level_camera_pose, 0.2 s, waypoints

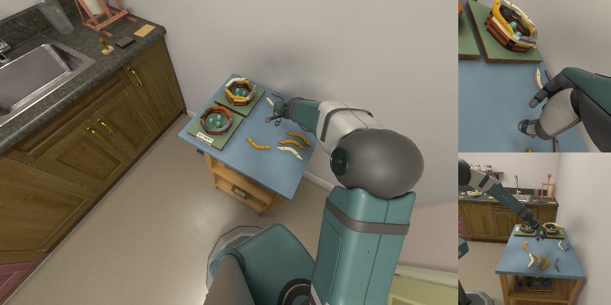R 217 646 497, 5 100 0, -1 0 100, 15, tips 15 26 125, 16 68 126, 6 44 74. Base. Head 62 63. Camera 740, 0 89 45, 100 0 0
R554661374505600500499500600015t500500500i500500500m500500500 B500500500 E500500

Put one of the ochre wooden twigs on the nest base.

R567664372505600499507500600015
